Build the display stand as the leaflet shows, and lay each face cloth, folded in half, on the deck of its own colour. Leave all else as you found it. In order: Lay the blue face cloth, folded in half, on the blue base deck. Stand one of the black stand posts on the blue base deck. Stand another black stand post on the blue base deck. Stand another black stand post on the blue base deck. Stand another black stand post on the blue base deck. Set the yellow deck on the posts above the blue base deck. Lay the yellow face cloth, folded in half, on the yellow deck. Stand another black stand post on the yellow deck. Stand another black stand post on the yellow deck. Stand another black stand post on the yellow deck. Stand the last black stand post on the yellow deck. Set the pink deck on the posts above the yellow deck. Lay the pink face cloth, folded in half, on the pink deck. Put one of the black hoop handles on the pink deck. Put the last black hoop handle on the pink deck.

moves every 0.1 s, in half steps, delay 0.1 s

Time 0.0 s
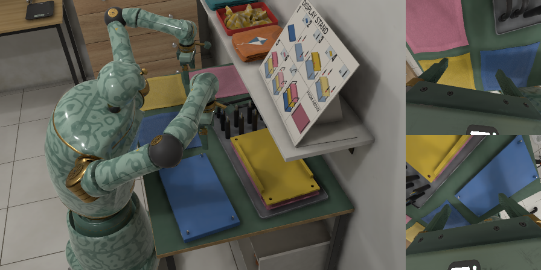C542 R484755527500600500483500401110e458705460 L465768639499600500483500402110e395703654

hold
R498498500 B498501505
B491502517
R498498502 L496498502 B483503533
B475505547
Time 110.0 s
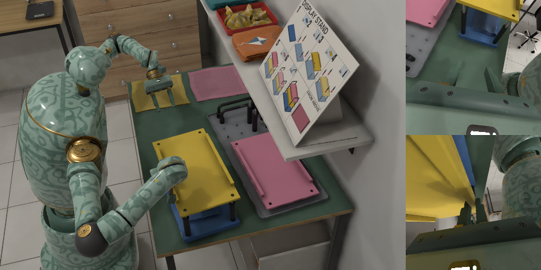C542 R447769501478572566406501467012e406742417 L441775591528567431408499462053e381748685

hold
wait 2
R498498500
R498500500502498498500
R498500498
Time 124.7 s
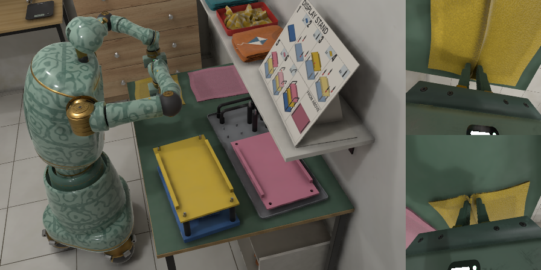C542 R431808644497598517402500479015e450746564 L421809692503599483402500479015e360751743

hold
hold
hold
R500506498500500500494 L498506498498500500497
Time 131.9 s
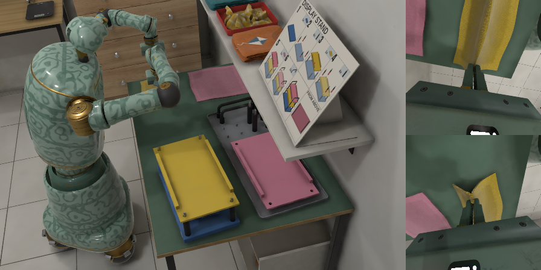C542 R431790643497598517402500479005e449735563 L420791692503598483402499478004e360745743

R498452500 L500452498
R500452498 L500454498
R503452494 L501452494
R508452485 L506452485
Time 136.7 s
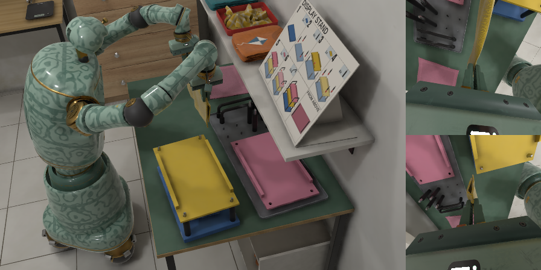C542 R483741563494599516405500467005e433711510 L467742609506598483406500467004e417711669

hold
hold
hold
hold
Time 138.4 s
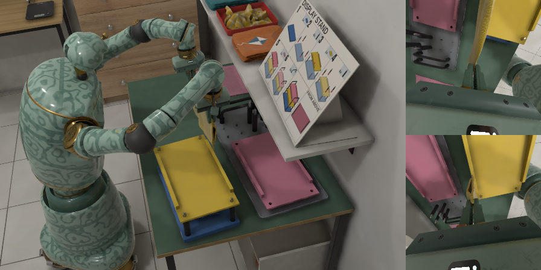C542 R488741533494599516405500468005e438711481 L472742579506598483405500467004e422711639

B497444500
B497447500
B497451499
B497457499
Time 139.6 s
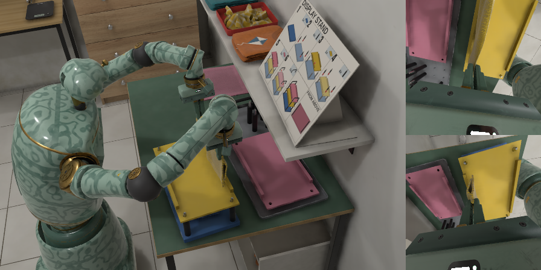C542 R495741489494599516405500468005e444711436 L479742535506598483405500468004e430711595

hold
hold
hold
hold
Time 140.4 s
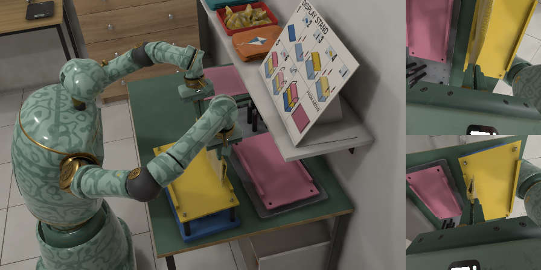C542 R495741489494599516405500468005e444711436 L479742535506598483405500468004e430711595

hold
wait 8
R498502500 L498502500
R498504500 L498506500
R500510500 L498512500
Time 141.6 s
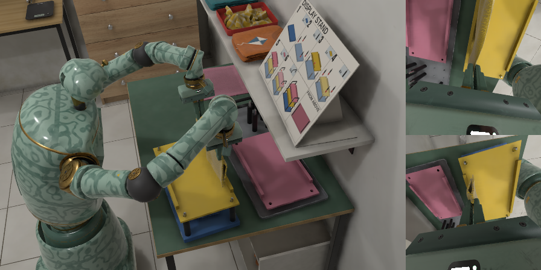C542 R495742489494599516405500468005e444711436 L479743535506598483405500468004e430711596

R500516500 L498518500
R498522498 L498522500
R496524498 L496524498
R492522497502500496500 L492524497500500498500
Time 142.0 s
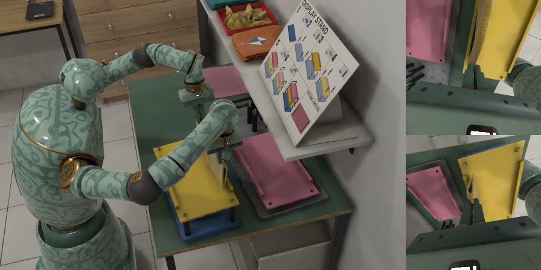C542 R495746488494599516405500468005e445713435 L478747535506598483405500468004e431713597

R488522497503500494500 L488524497502500496500
R485522496503500494500 L485522496503498494500
R483520494501498494500 L485522496503498492500
R483520494501498494500 L483520496503500492500
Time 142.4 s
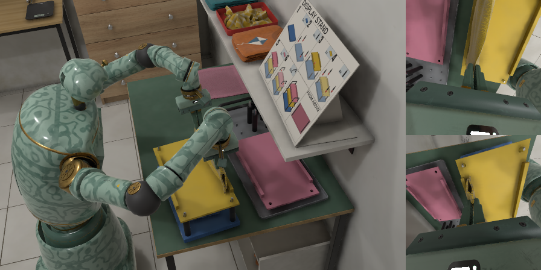C542 R492752488499598518405504468005e443717430 L476753534509598485406504467004e431715600

R483520496503500494500 L481520496501500494500
R481520494503500492500 L481520494501500494500
R481518494503500492500 L481518494503500492500
R481516494503500492500 L481516494505500491500
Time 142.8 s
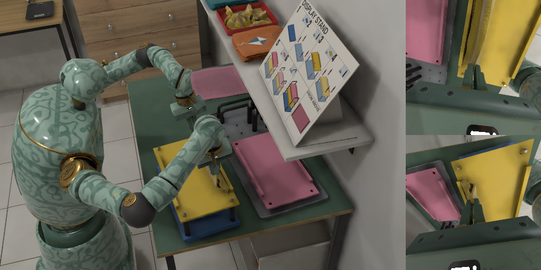C542 R489756486504598520406510468005e440721424 L472758533515598486406509468004e431717604

R481518494503500492500 L481516494503500492500
R481518492503500492500 L481518494503500492500
R481518494503500492500 L481518494503500492500
R481518494503498492500 L481518494503500492500
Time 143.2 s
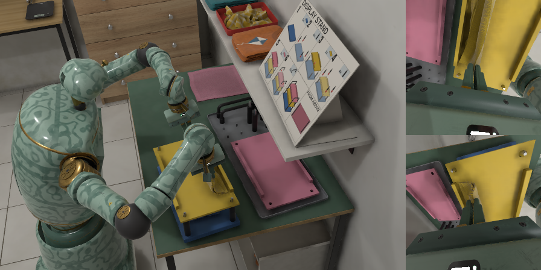C542 R485761485510597522407517469005e436726418 L468762532521597489407516468004e431717605

R479516494501498492500 L481518494503500492500
R479516494501500492500 L481518494503500490500
R481518494503500492500 L481516494503500490500
R481518492503500492500 L481516494503500492500
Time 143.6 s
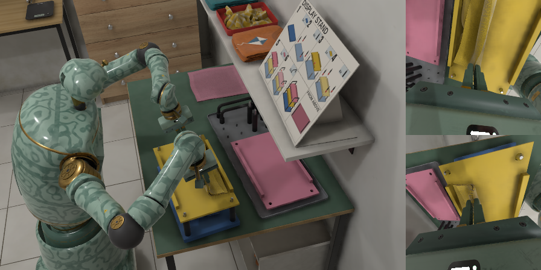C542 R481764484515596523408522468005e432729414 L465766530526596490408522468004e431717605

R479516492503500492500 L481516494503500492500
R479514494505500489500 L479514494503500490500
R479514494505500489500 L479514494505500489500
R479512492503500490500 L479514492505500489500
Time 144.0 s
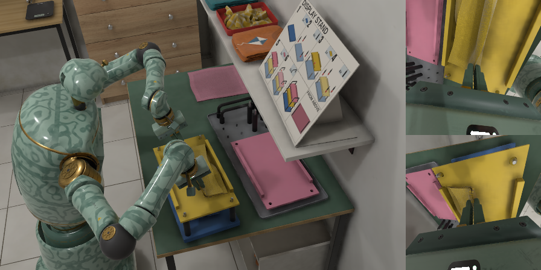C542 R476769482523594526410531469005e426733409 L460770529534594493410530469004e431716605

R479512492503500490500 L477514493503500490500
R477512493503500490500 L477512493503500490500
R477512493503500490500 L479510492505500489500
R479510492503500490500 L479508494505500489500
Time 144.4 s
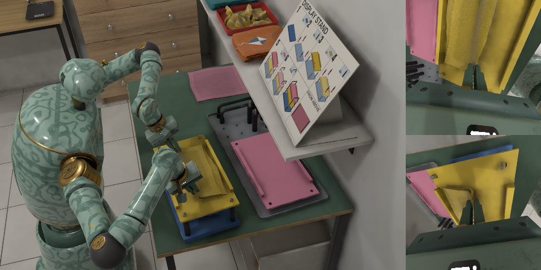C542 R472772481530591528413538470005e420737405 L455773527541591495413538470004e431715602

R481506494503500492500 L479508494503500492500
R483502496503500494500 L481504494501500494500
R485502496503500494500 L487502495501500494500
R490502497 L490500497502500496500
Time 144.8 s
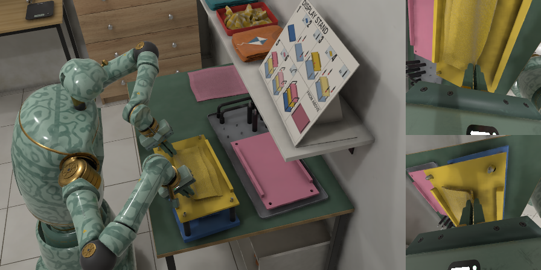C542 R468773479535589531415544471005e414740402 L451775526546589497415544471004e430712598

R494500499500500498500 L494500499502500498500
R496498500500500498500
R498498500
L498498500
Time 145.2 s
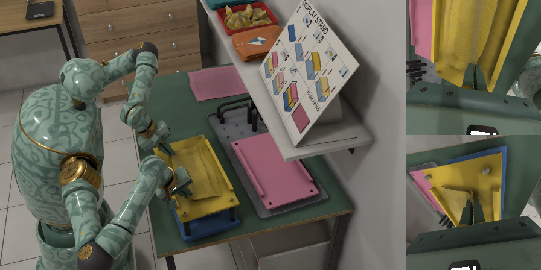C542 R467774479536588531416545471005e411741401 L450775526547588498415545471004e430711597

hold
R500500500500500500510 L498498500500500498510
R500498500500500500505 L498498500500500498505
R498496498500500500506 L498498500500500500505
R496496498 L498496500
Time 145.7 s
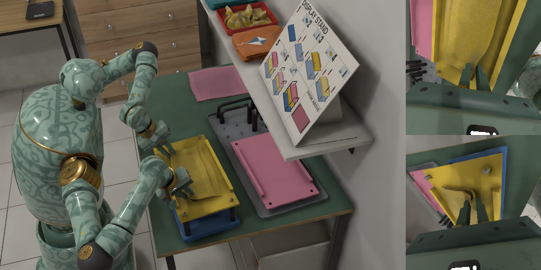C542 R467774479536588531416545471015e411741401 L450775525548588498416545471008e430711597

R496496500500500500510 L496496498500500500511
R494494499 L494494499
R490492497 L490492497
R488490497 L487490495
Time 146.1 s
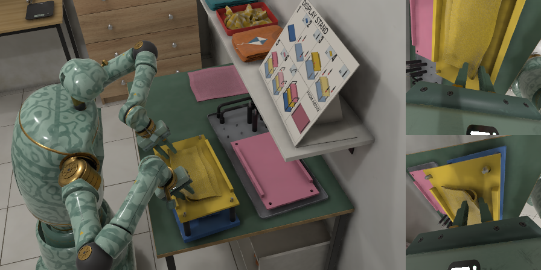C542 R466773479536588531415545471025e411741400 L450774525548588498416545471024e429710597

R485488496 L485488496500500502500
R483488496498500502500 L483488496
R483486496498500502503 L483486496498500502503
R487482495500500502500 L487482495498500502500
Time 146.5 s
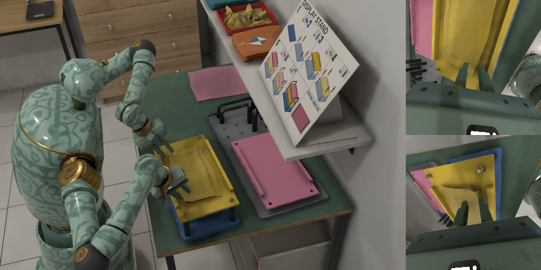C542 R463771478536588531415545471025e409741400 L447772524547588498415544471024e428708596

R490478497498500504503 L490476497498500504503
R494470499497500508500 L492470497497500508500
R498464500497500512503 L496466500495500511503
R502462502495500513500 L502462502495500513500
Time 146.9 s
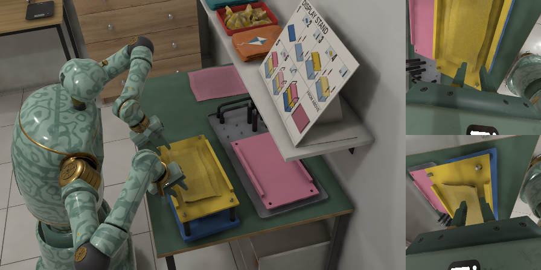C542 R461766477533590529414541471031e411740400 L444767524543590496414541470030e427705597

R504460504495500513500 L506460501496500515500
R511456505496500515500 L510456503496500517500
R517456504494500519500e541460528 L515456506494500517500
R517460506494500519500 L515460506494500517500
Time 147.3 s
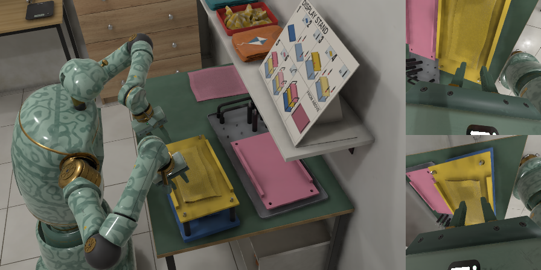C542 R462757477523594527410531469034e418734404 L446758524533594493410530469033e426704600

R515464506494500515500 L515464506496500515503
R511474505495500509500 L510474503495500511500
R504484504498500504500 L504484502497500506500
L500494502
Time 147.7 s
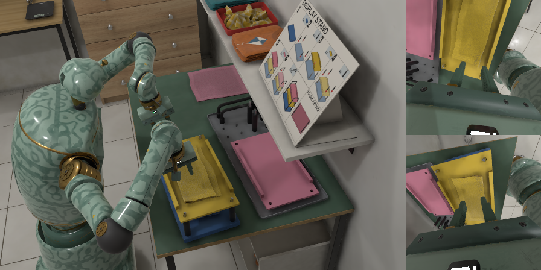C542 R466749479512597522407519468034e426727410 L449751525523597489407518468036e425704602

R500498498 L500498500
hold
hold
B500501500
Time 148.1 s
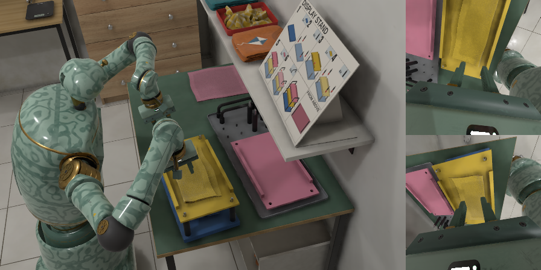C542 R466748479511597522407518468034e426727410 L450750525521597489407517468036e425704602

B502508500
B505520500
R499498506498500502500 B508534500
B510546500
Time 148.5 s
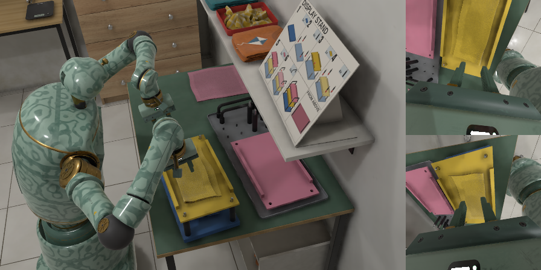C542 R466749482511597523407518468034e426727414 L450750529522597489407517468036e425704606

B512553500
L498498502 B513555500
B512553500
B510547501
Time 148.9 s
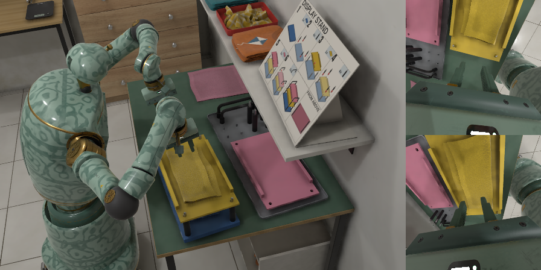C542 R466748503510597522407517468034e427726438 L450750549522597489407517468036e426704630

B509538501
B506525500
B503511500
hold
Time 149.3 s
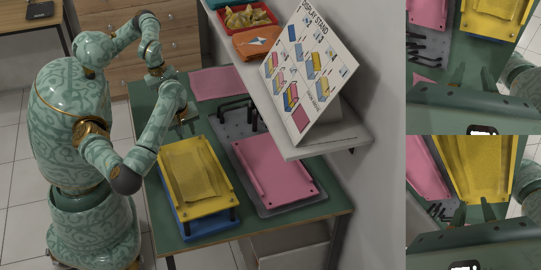C542 R467748524510597522407517468034e427726455 L450750571522597488407517468036e426704647

hold
hold
hold
hold
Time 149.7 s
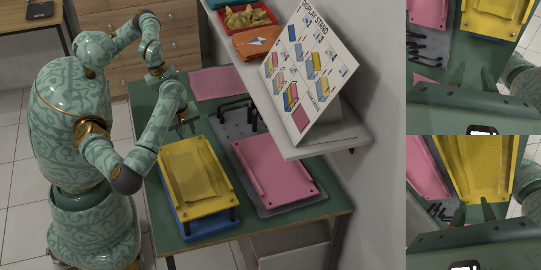C542 R467748524510597522407517468034e427726456 L450750571522597489407517468036e426704648

hold
R502500504498498498500 L499500506498498500500
R507500507496494498500 L500500514498496500500
R513502513494486497500 L501502528496492498500
